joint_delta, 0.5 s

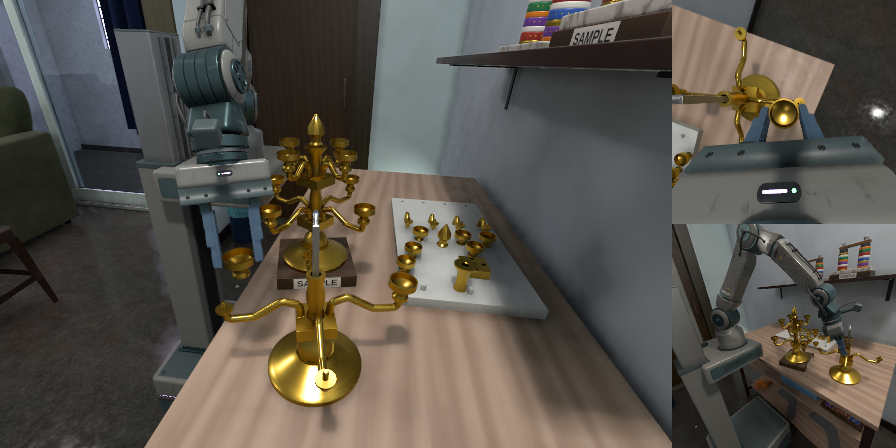R joints 60 31 -12 106 24 24 -24, 274 -535 203, 19 -32 -93, -91 -41 -4, 41. Torso joints 576. Base. Camera 439 -885 439, -9 89 -45, 99 12 3

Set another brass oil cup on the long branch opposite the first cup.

R557532530486518482450460 B500500500
